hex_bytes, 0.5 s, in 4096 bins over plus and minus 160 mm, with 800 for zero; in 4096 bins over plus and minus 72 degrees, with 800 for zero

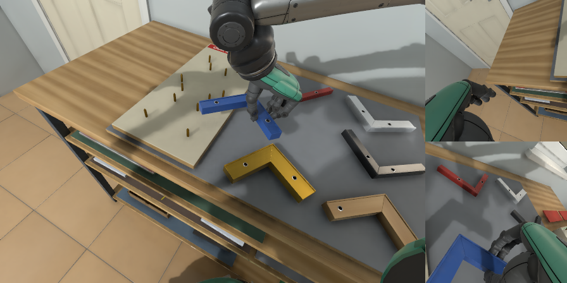R 126 282 302, 1 100 -1, 96 0 29, 19, tips 15 31 124, 24 64 125, 7 65 125, -10 43 56, -22 42 51. L -314 153 149, 0 100 0, 29 0 -96, 96, tips 15 12 123, 21 -106 124, 4 -106 125, -12 -107 122, -28 -104 102. Base. Head -17 37. Camera 1173, 6 78 62, 100 -8 0

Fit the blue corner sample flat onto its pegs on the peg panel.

9862DC81D80C80B81EF54800800800800800800800800800800800800800800800800800800800800800000800800800800800800800800800800800800800800800800800800800800
